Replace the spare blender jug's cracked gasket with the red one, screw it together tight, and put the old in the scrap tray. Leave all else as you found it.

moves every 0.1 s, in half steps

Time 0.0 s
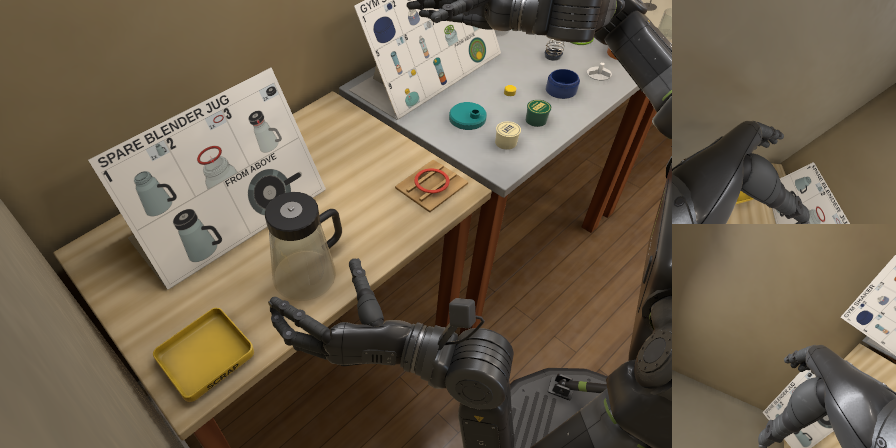C548 R525612459403499477477509597096t515488623i521606624m504606625r487607622l472604602e619645501 L481650353448499585585502552096t515512623i521394624m504394625r487393622l472396602e545727307

R503498499 L503498499
Lt500501499i500498499
Lt500508497i500491496m500495498r500498499
Lt499515492i500484491m500490494r500492495l499495497
Lt501520487i500478485m500481487r500485490l499489492
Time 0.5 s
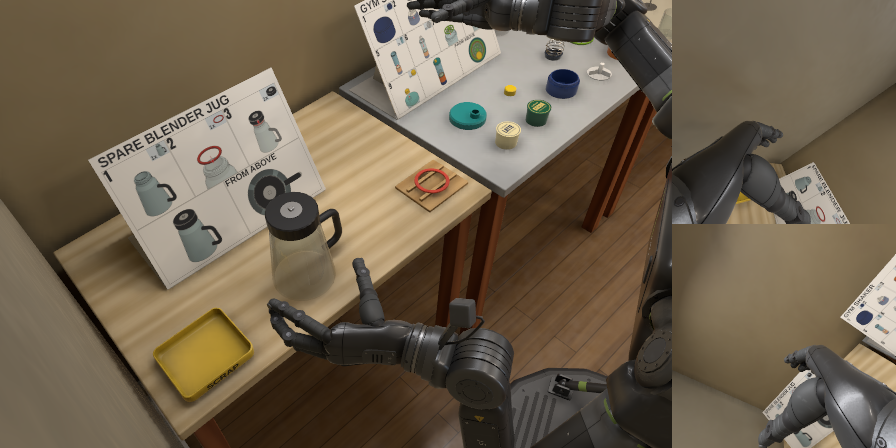C548 R525612459403499477477509597096t515488623i521606624m504606625r487607622l472604602e619645501 L481650353448499585585502552096t515519620i521389622m504389623r487391620l472395602e545727307

Lt502517486m500481486r500483488l498482484
Lt500510491i500490490l499486487
Lt499506494i500495494m500493494r500492494
Lr500494495l499496495
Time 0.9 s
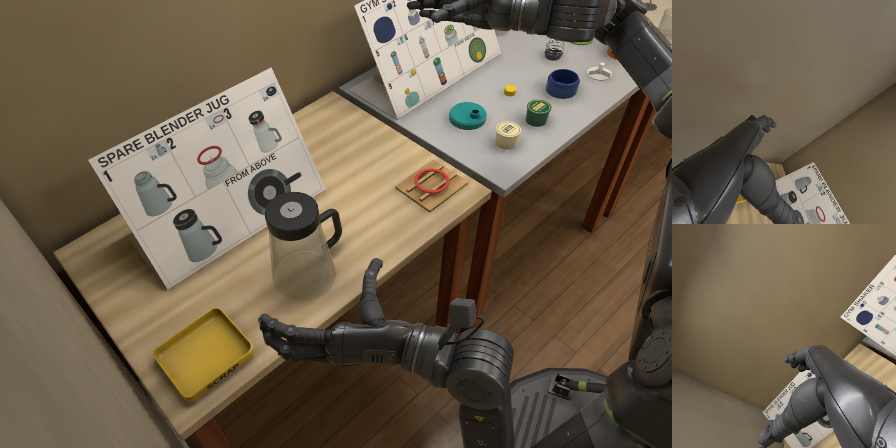C548 R525612459403499477477509597096t515488623i521606624m504606625r487607622l472604602e619645501 L481650353448499585585502552096t515536607i521371608m504371609r487374608l470378587e545727307

hold
Rt500499499i500502499
Rt500492497i500509496m500505498r500503499
Rt499485492i500515491m500514492r500509495l499505497
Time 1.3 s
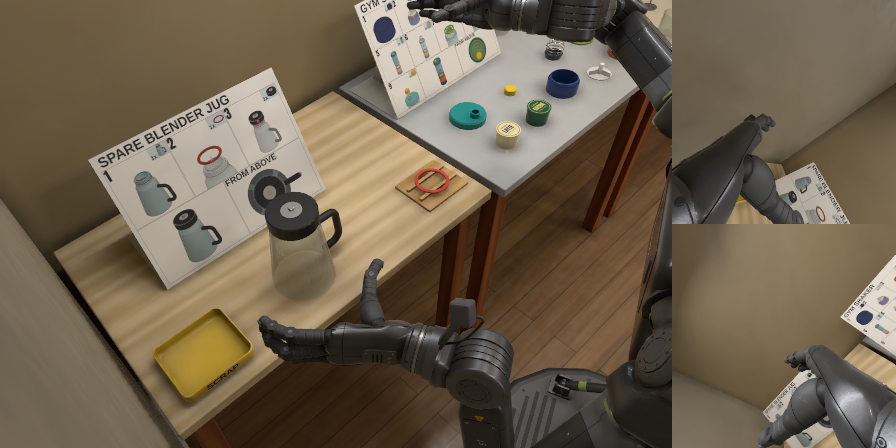C548 R525612459403499477477509597096t515486622i521606624m504607625r487607621l472604602e619645501 L481650353448499585585502552096t515536606i521370607m504369608r487369605l470377586e545727307

Rt501480487i500522485m500516489r500515490l499511492 Ll500498498
Rt501483487m500515488r500517488l498518484
Rt499490491i500509491l499514487
Rt500495495i500505495m500508493r500508494
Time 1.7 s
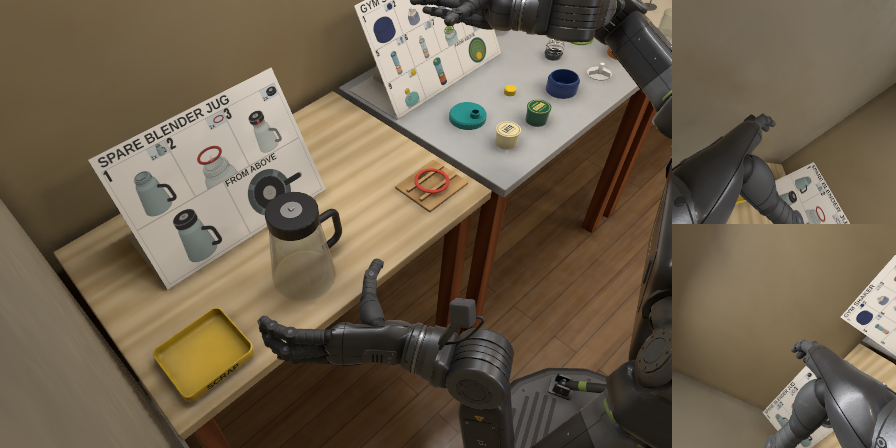C548 R525612459403499477477509597096t515465609i521627610m504625612r487625610l470621589e619645501 L481650353448499585585502552096t515536606i521370607m504369608r487369605l469375584e545727307

Rt500498497r500506495l499504495
Rt500501500i500501500m500501500r500502498l500501499 Lm500501500
R504500497495500497500t500507506i500493506m500493507r500491507l502494507 L493488510497502501500t500495505i500505505m500505505r500505504l501504504
R506506496484500492500t500512510i500488510m500488510r500487510l502489511 L478472525493504501500
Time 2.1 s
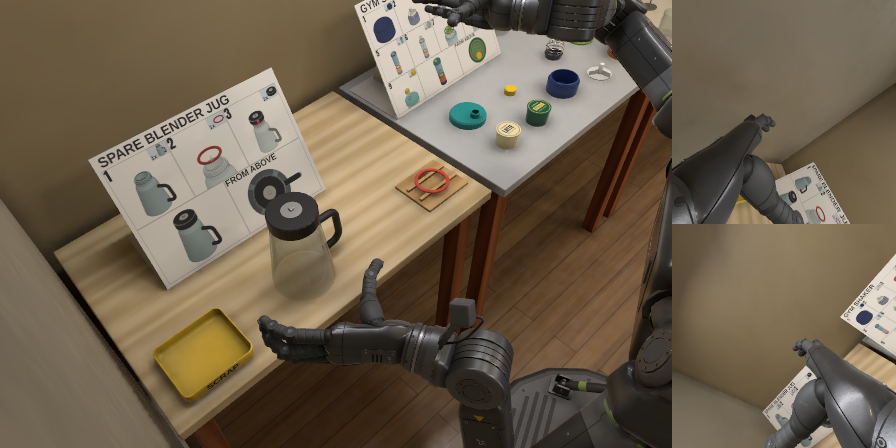C548 R526612459403499477477511597096t515466608i521628609m504628611r487628608l470622587e619645501 L481650353448499586586503552096t515536607i521371608m504371609r487370605l470376584e545726307

R510512494470500484500t500511509i500487510m500487509r500487509l502489510 L461452550486506502500i500505504m500505504r500505504
R511520492456500475500t500509506i500487509m500488508r500494504l501495504 L449440573483510503500t500497502i500506504m500506504r500504504
R514522491449500472500i500494504m500495504r500495503l500496503 L452444597484516510500t500497502r500504504l500500501
R514524489447500468500t500504502i500495503m500496503r500496503 L467464613487520516500t500497502l499496496
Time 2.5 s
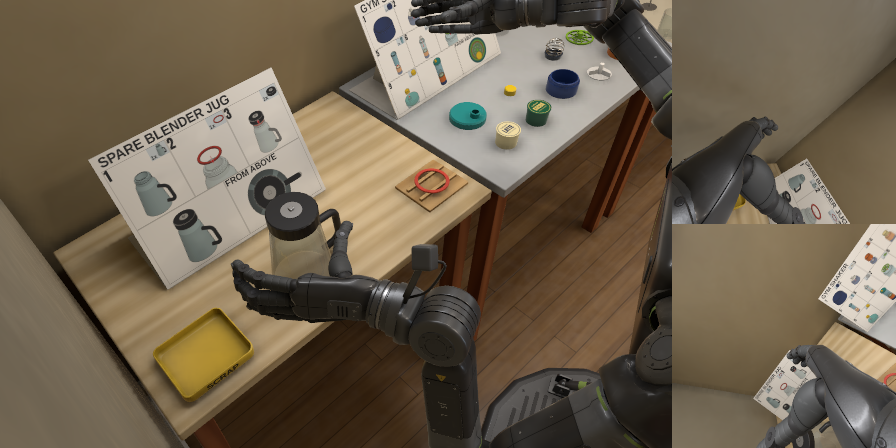C548 R527616457403506476480538590096t515478618i521613620m504613622r487615617l472612597e617643499 L472640366454507589589510545096t515530612i521378614m504378615r487376611l470379587e530714312

R516524490447500468500t500503502 L484486627494522521500t500497502
R516522490448500471500i500496502m500497501l500499501 L494498634496524525500t500500499l501500500e499504551
R516522490448498471500t500506501i500493503m500496501 L496504639499526529500t500496502i500503502m500502501l500501501
R515524492446498470500t500500499i500500499m500500499 L496506639499528529500t500501500i500499500m500499500l502505506
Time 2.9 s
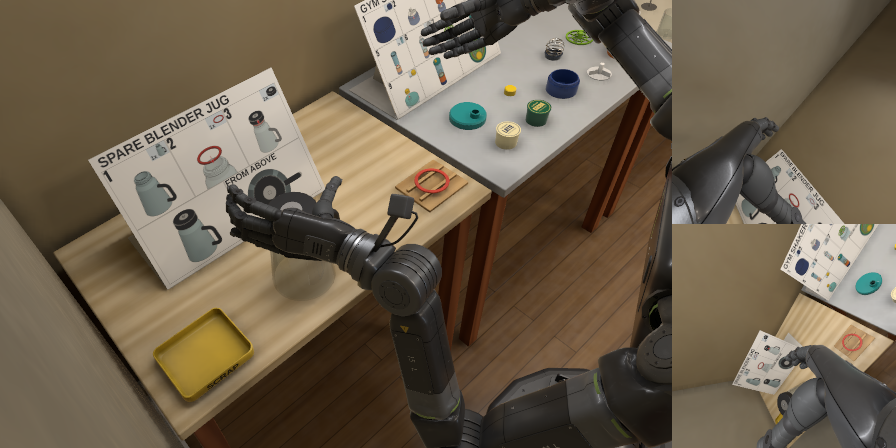C548 R530621455406517472491571570096t515482620i521609622m504610623r487612619l472610599e614642498 L470639392468505595592526530096t515528613i521380615m504379616r487378612l470377586e528713322

R514524491447498468500t500501500i500502499m500501500 L498506631500526527500t500496503i500501501m500501501
R514526491447500468500 L499506621499524524500t500492504i500504501m500502500l501503503
R514524489448500471500t500500501m500501500 L501502586500516518500t500501499i500499500m500499500
R514524489448500471500 L501500546502510510500t500503498i500498499m500499499
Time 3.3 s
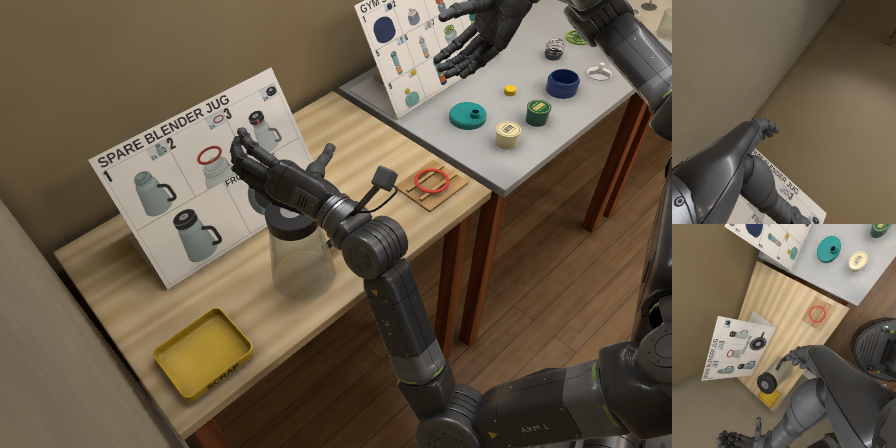C548 R533627454410524464508591540096t515483620i521611621m504611623r487612619l472609599e613644498 L469640416482502598590541515096t515522617i521383616m504381616r487378612l472382591e527711331

R514524491448500471500 L503498515m500498500
R512524490448500471500
R510526489447500473500e508524506 L501500498500500500500
R510526489447502473500e510528507
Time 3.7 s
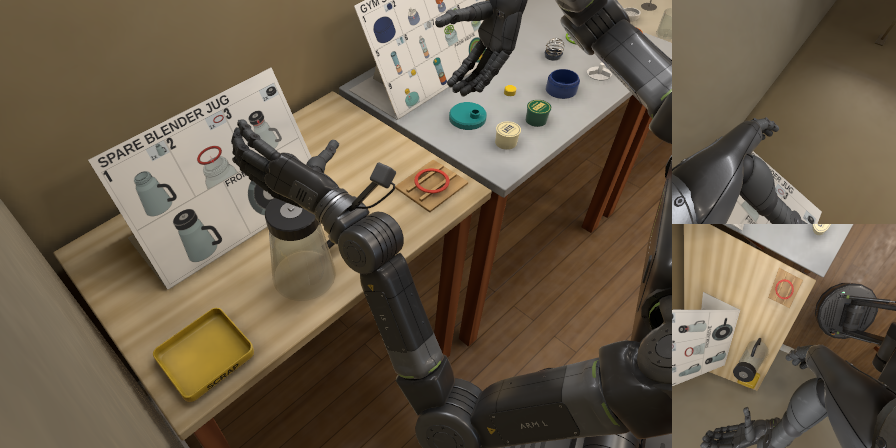C548 R535632452415526455527596505096t515483621i521611621m504612623r487612619l472609599e613649499 L470640418484501599590542514096t515527614i521379615m504379616r487378612l472382591e527711332

R510526489448504474500e510532507 L502498496
R508526488447504473500e508540506
R505524487447506475500e508542506
R505524487446508474500
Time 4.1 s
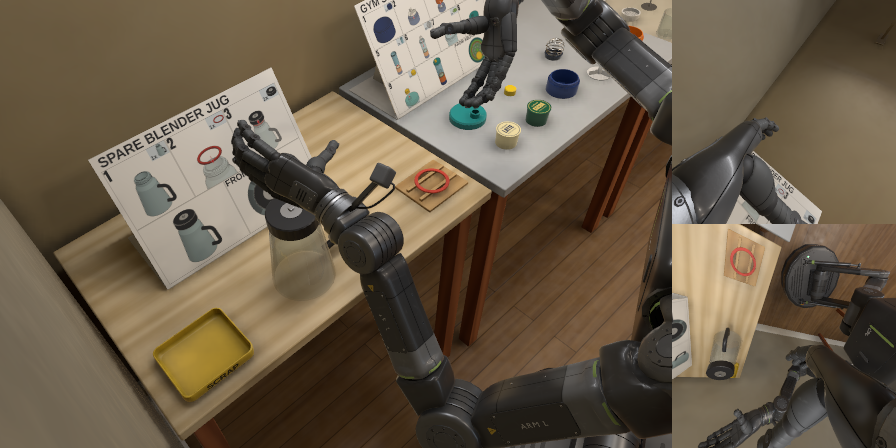C548 R536637450418524448543585470096t515483621i521611621m504612623r487612619l472609599e615656501 L470640418484501599590542514096t515527614i521379615m504379616r487378612l472382591e527711332

R503524486447512475500
R501522485447512475500
R501522485449514476500
R499522484448516474500
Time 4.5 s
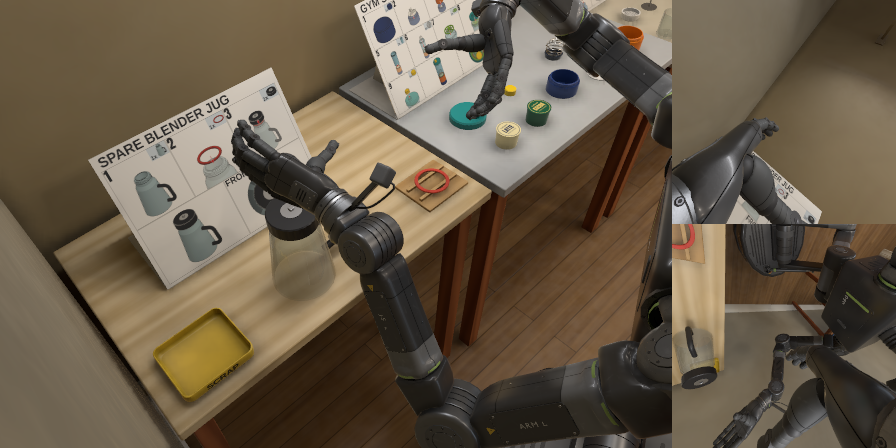C548 R537642447417519448552560440096t515483621i521611621m504612623r487612619l472609599e618665502 L470640418484501599590542514096t515527614i521379615m504379616r487378612l472382591e527711332

R497522483448518474500 L501498498
R494522481450518474500
R494522481450520474500
R492520480450522474500
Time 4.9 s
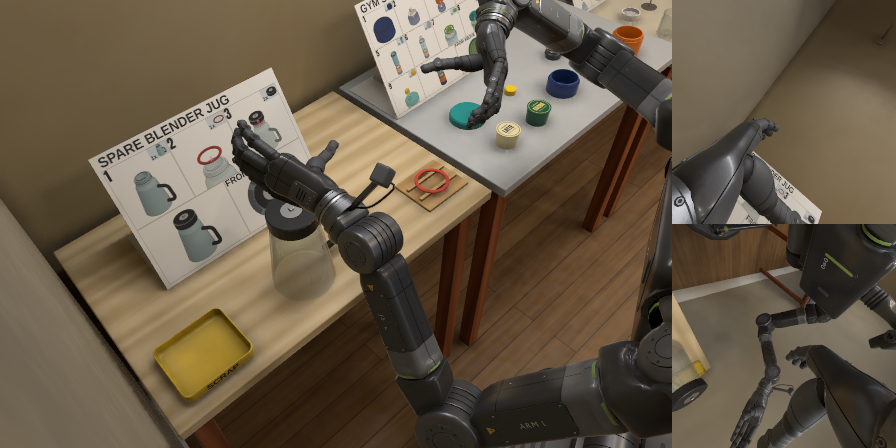C548 R535647444414517452551526418096t515483621i521611621m504612623r487612619l472609599e623672502 L470640418484501599590542514096t515527614i521379615m504379616r487378612l472382591e527711332

R490518479452524475500
R489518478452524475500
R489518478452526475500
R489518478452526475500
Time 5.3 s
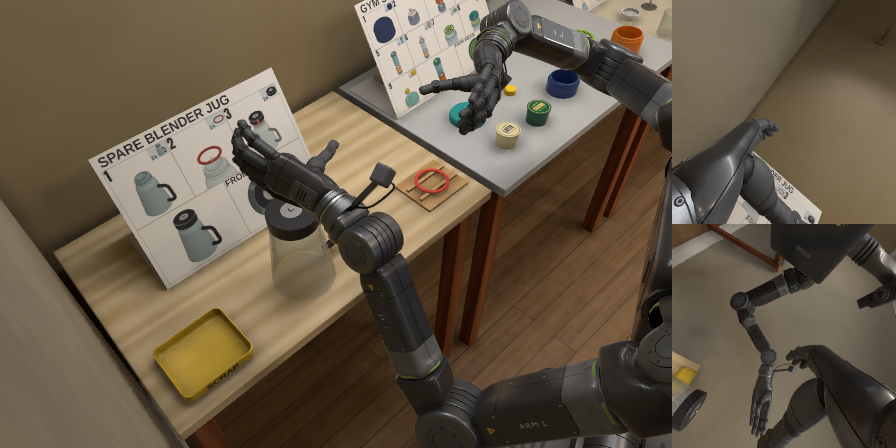C548 R533651441410519462537489408096t515483621i521611621m504612623r487612619l472609599e630678502 L470640418484501599590542514096t515527614i521379615m504379616r487378612l472382591e527711332

R489518478450526474500
R488516480450526474500
R488516480452526475500
R488516480452526475500
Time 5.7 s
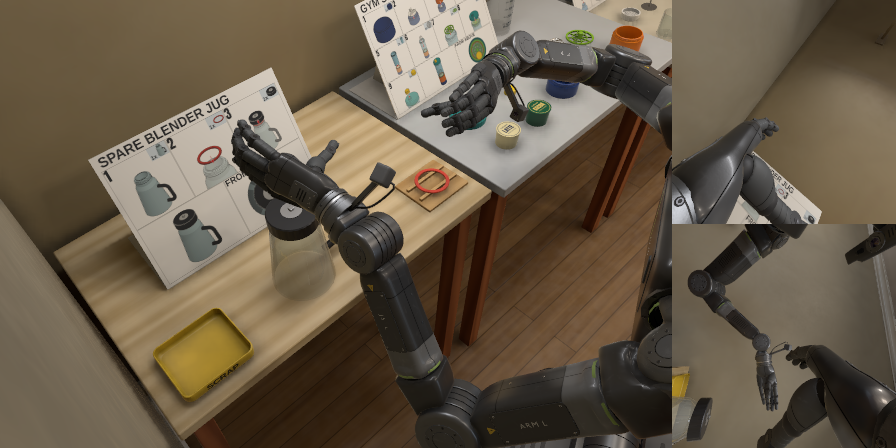C548 R530654438407524471515454413096t515483621i521611621m504612623r487612619l472609599e635681502 L470640418484501599590542514096t515527614i521379615m504379616r487378612l472382591e527711332

R489518478452526475500
R489516478452526475500
R489514478452526475500
R488512480452526475500
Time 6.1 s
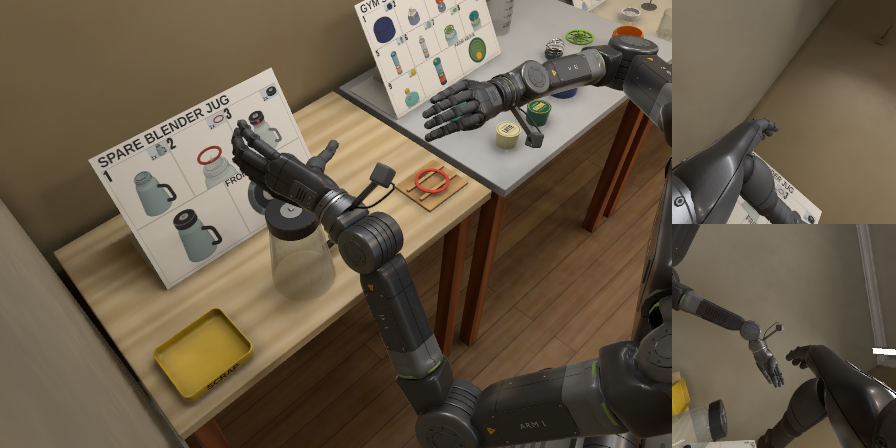C548 R527659434408532478491427433096t515483621i521611621m504612623r487612619l472609599e637674504 L470640418484501599590542514096t515527614i521379615m504379616r487378612l472382591e527711332

R489512483457524478500
R490512488466518483500
R493508492479512489500
R498502495
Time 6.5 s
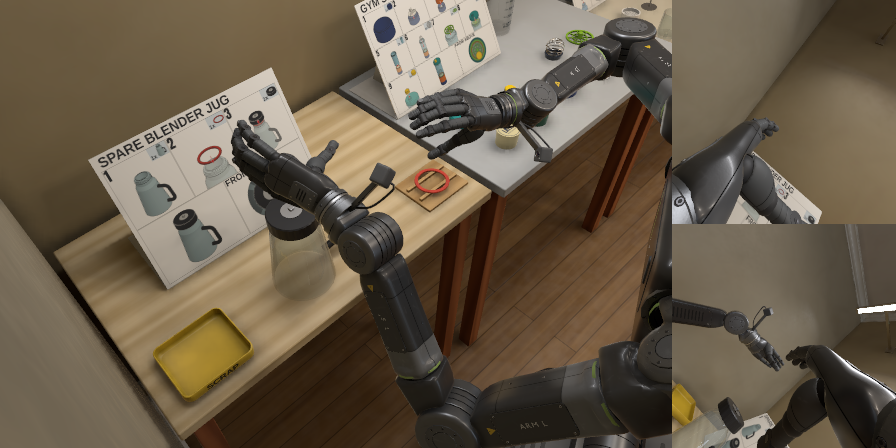C548 R525662432410538481473415454096t515483621i521611621m504612623r487612619l472609599e634667504 L469640418484501599590542514096t515527614i521379615m504379616r487378612l472382591e527711332

hold
hold
hold
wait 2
R501496498 L502496496
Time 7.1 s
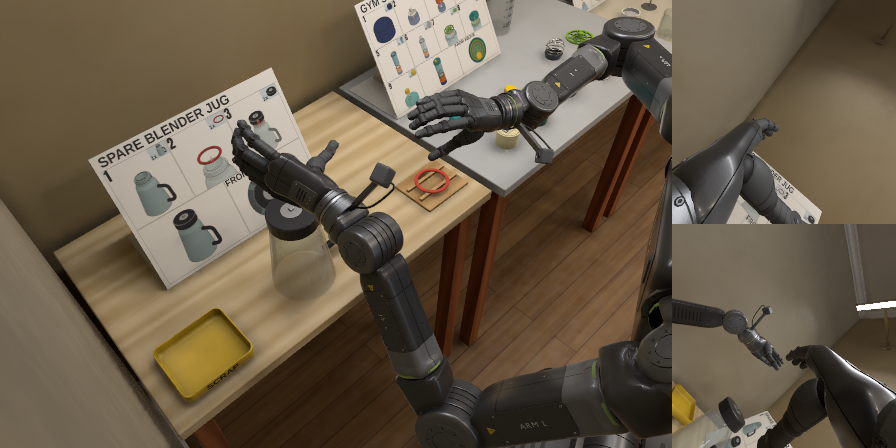C548 R525661432410539482473415455096t515483621i521611621m504612623r487612619l472609599e633667504 L470640418484501599590542514096t515527614i521379615m504379616r487378612l472382591e527711332

R502496496 L503496495
hold
hold
hold
B501500501
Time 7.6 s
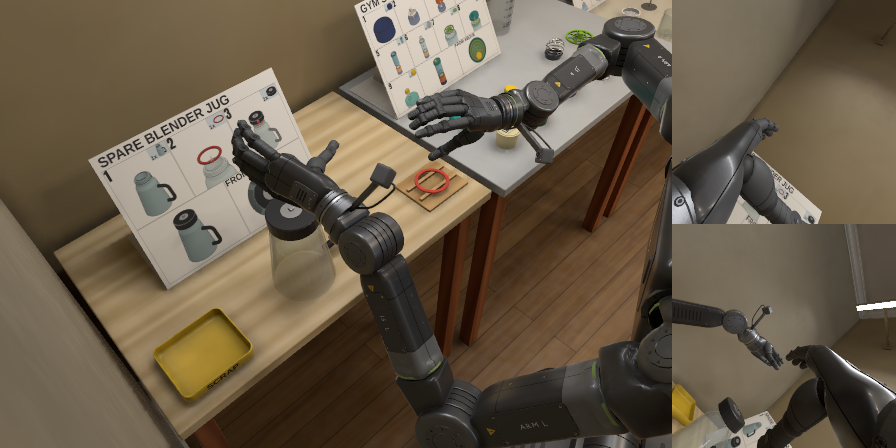C548 R525661432410539482473415455096t515483621i521611621m504612623r487612619l472609599e633667504 L470640417484501599590542514096t515527614i521379615m504379616r487378612l472382591e527711332

B508499506
B519498516
B533497528
B544496538
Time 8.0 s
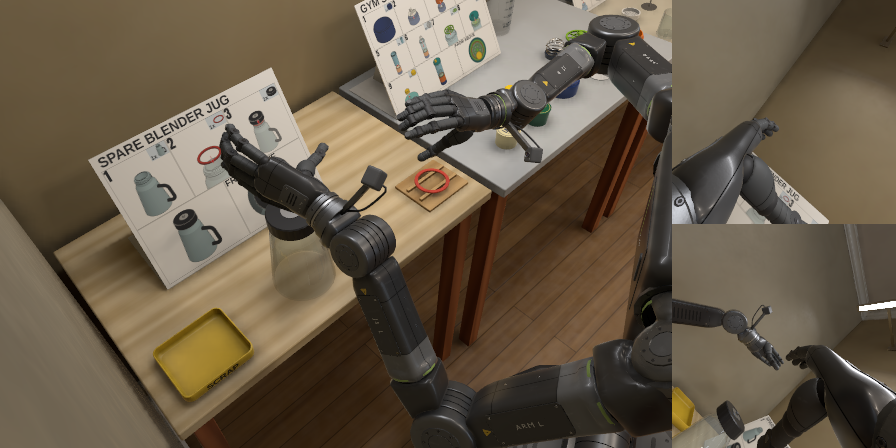C548 R518661431410538478475415454096t515483621i521611621m504612623r487612619l472609599e622667508 L463639414480501598589542518096t515527614i521379615m504379616r487378612l472382591e523711331

B554495545
B559495550
B560495551
B558496550
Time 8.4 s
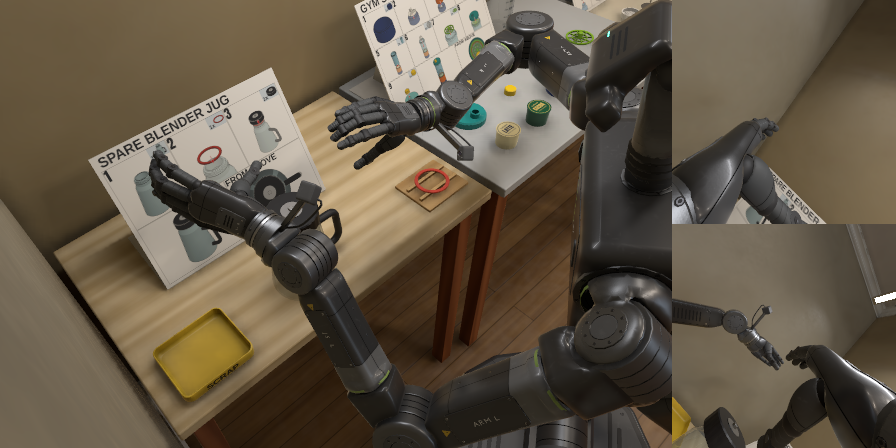C548 R489661428414539466481415451096t515483621i521611621m504612623r487612619l472609599e582667518 L437640404467501594586542530096t515527614i521379615m504379616r487378612l472382591e508711329

B553496545
B546496539
B535497530
B522498519
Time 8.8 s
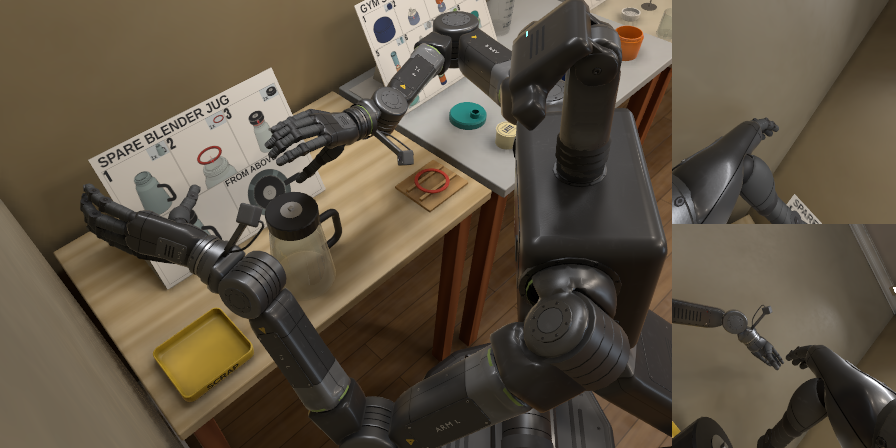C548 R466662421419539456487415449096t515483621i521611621m504612623r487612619l472609599e549667522 L416641391456501590582542539096t515527614i521379615m504379616r487378612l472382591e497711326

hold
hold
hold
hold
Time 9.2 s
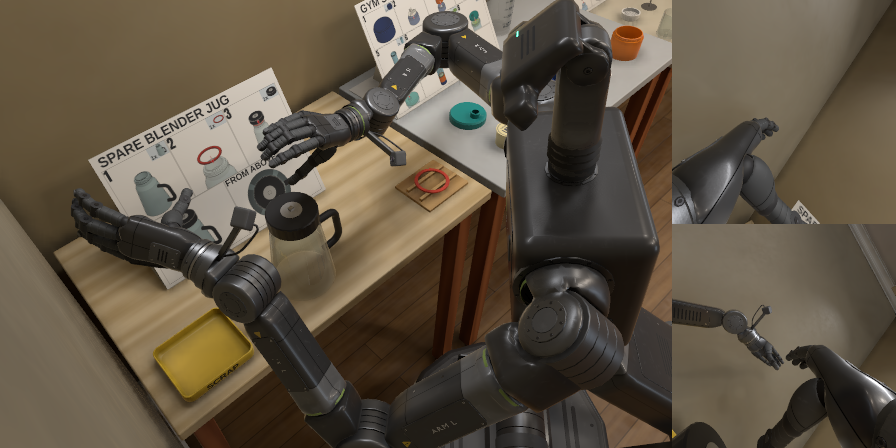C548 R465661420419538455488415449096t515483621i521611621m504612623r487612619l472609599e545666522 L416639389455501589581542540096t515527614i521379615m504379616r487378612l472382591e496711325

hold
hold
hold
hold
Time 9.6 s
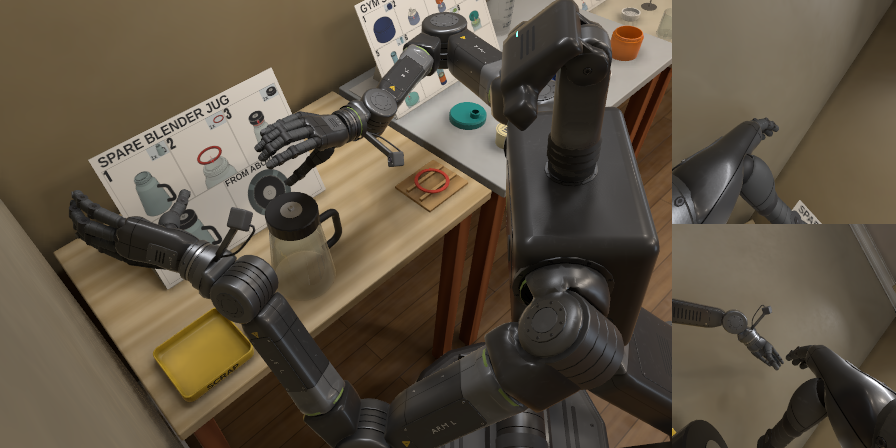C548 R464661420419539455488415449096t515483621i521611621m504612623r487612619l472609599e545667522 L415640390455501589581542540096t515527614i521379615m504379616r487378612l472382591e496711325

hold
hold
hold
R498498499499502493500 L508514502498504499500
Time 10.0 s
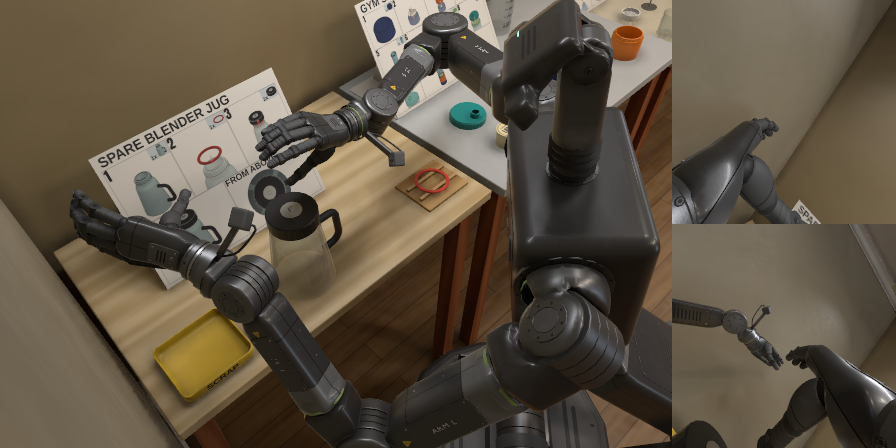C548 R464661420419539455487415449096t515483621i521611621m504612623r487612619l472609599e545667522 L415640390455501589581542540096t515527614i521379615m504379616r487378612l472382591e496711325

R495498502497506485500 L517532506496510498500
R486498506493510470500 L532564512493520496500
R479500510489514456500 L543588517491528495500
R474500511488518449500 L553606520488534492500
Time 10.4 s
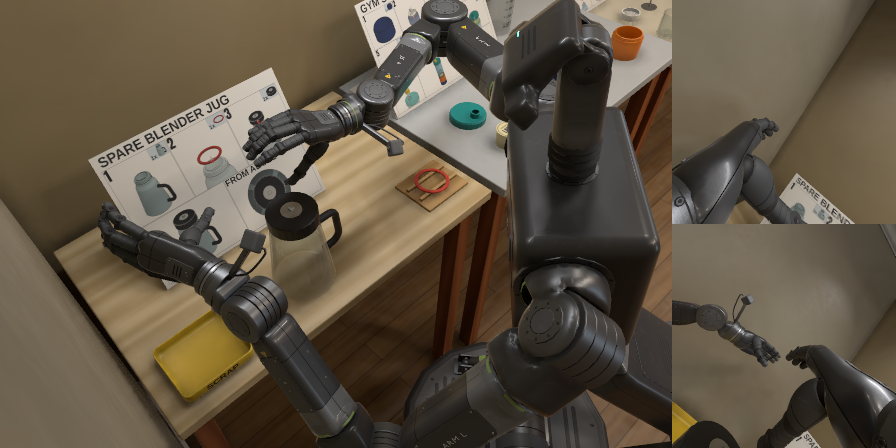C548 R461662422427554458465418456096t515483621i521611621m504612623r487612619l472609599e544659521 L422654393468507595587541526096t515527614i521379615m504379616r487378612l472382591e500714317

R474502511488520444500 L559606521486534488500
R477504510487524446500e485418481 L562600520484532483500e528480411
R482504509488528449500 L565592522483532480500e521472421
R489506503490534454500 L566586520482530477500e515468431
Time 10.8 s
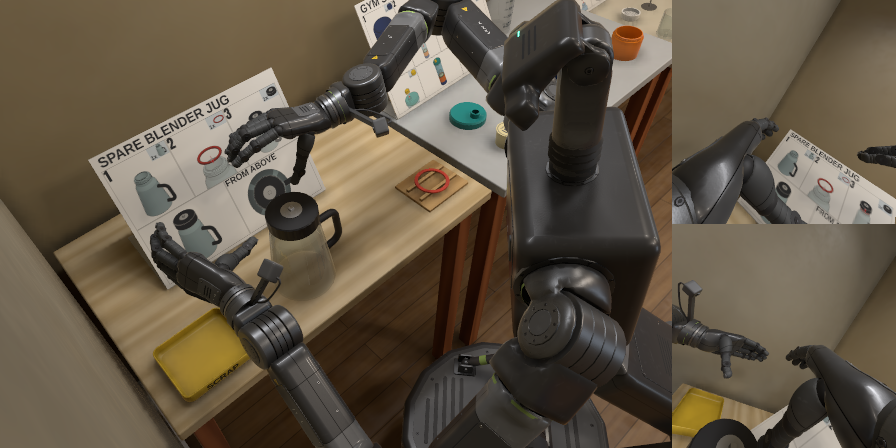C548 R457664424443574464432433471096t515483621i521611621m504612623r487612619l472609599e541644518 L435674398491519598595532503096t515527614i521379615m504379616r487378612l472382591e507713301

R494508499492538458500 L566584520481530477500e510470445
R500510496495544461500 L566584520479530476500e507470456
R506510492498548465500 L565586522480530474500e504474466
R512510490499550468500 L565584522481528475500
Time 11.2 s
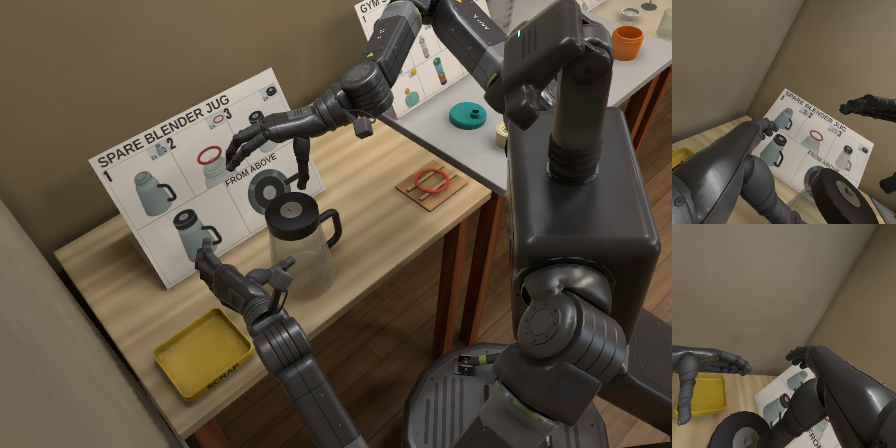C548 R457667424454586476412452497096t515483621i521611621m504612623r487612619l472609599e534633510 L448692402514531594597515481096t515527614i521379615m504379616r487378612l472382591e508708292

R513510489500552469500 L562580520482526477500
R513510489500554469500e450442423 L553564518485522481500
R511510488502554470500 L540548514487518486500
R510510489502552470500 L521524506493510492500
